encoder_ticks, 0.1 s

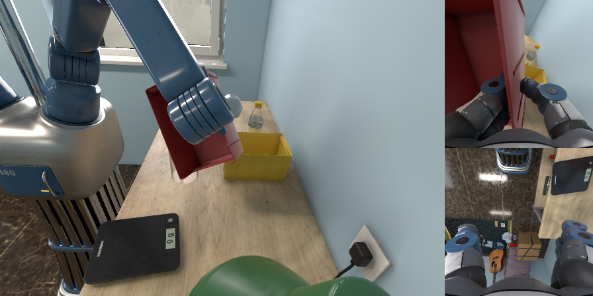R joints -27 38 19 77 -26 82 -39, 441 81 430, 0 0 -100, 0 100 0, 115, tips 0 -72 116, 15 70 117, -15 70 117. L joints 28 33 -24 86 -49 96 -101, 189 583 334, -89 14 -43, -6 91 42, 0, tips 0 11 115, 16 -7 119, -15 -8 119. Torso joints 342. Camera 657 577 560, -82 2 -57, 0 100 4
1742,2485,2263,2925,1748,2978,1603,115,0,-72,116,15,70,117,-15,70,117,2370,2420,1780,3025,1487,3143,904,0,0,11,115,16,-7,119,-15,-8,119,342

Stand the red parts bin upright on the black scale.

1742,2485,2263,2926,1748,2978,1604,115,0,-72,116,15,70,117,-15,70,117,2370,2379,1835,3053,1601,3070,917,0,-1,-9,98,19,15,103,-16,5,112,343
